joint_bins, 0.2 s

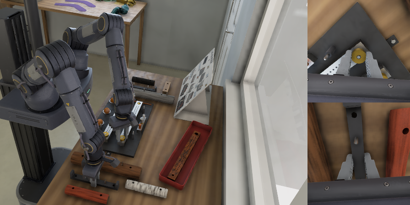R joints 21 43 -12 108 -25 21 -7, 391 -377 1, 0 1 -100, 0 -100 -1, 22. L joints -41 72 -1 78 -21 45 12, 427 -145 43, 0 0 -100, -71 -71 0, 27. Torso joints 576. Base. Camera 686 -1027 910, -12 80 -58, 97 21 9

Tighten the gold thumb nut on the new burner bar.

128 128 128 128 128 128 128 0 140 129 146 128 104 133 56 0 128 128 128 128
